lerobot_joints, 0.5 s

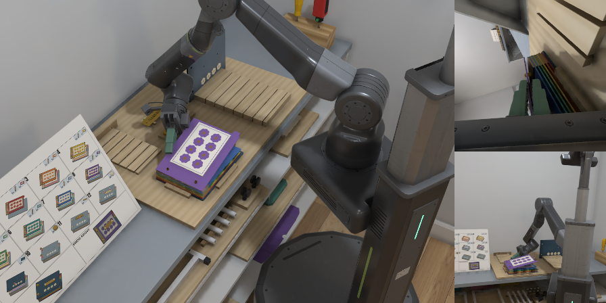R joints -39 66 72 65 89 -44, 310 431 867, -80 52 -29, 18 -26 -95, 6. Torso joints 474. Base. Camera -764 841 1961, 63 -35 -69, -49 -87 -1
{"j1.pos": -39.2, "j2.pos": 66.0, "j3.pos": 72.2, "j4.pos": 65.4, "j5.pos": 88.8, "j6.pos": -44.1, "grip.pos": 6, "t1.pos": 473.6, "forward.pos": 0.0, "left.pos": 0.0, "turn_left.pos": 0.0}

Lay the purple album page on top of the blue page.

{"j1.pos": -40.6, "j2.pos": 63.6, "j3.pos": 69.8, "j4.pos": 60.6, "j5.pos": 85.1, "j6.pos": -39.0, "grip.pos": 7, "t1.pos": 473.6, "forward.pos": 0.0, "left.pos": 0.1, "turn_left.pos": 0.0}
